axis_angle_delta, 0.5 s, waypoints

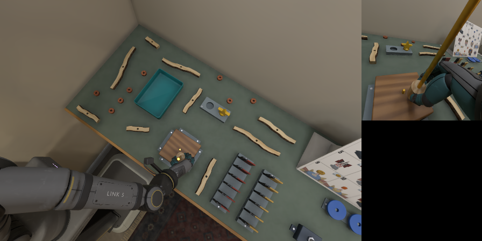R 469 -248 92, 30 29 -91, 72 -70 1, 26, tips 12 18 105, 17 57 105, 4 57 105. Base. Camera 460 -251 729, 19 13 -97, 57 -82 0

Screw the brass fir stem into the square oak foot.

position: 0.8 0.8 0.1; rotation: -0.38 0.92 0.00 0.7; gripper: 1.1; thumb: 0.3 2.1 -0.6; index: 0.0 -1.4 -0.4; middle: 0.0 -0.6 -0.3
base: 0.0 0.0 0.0
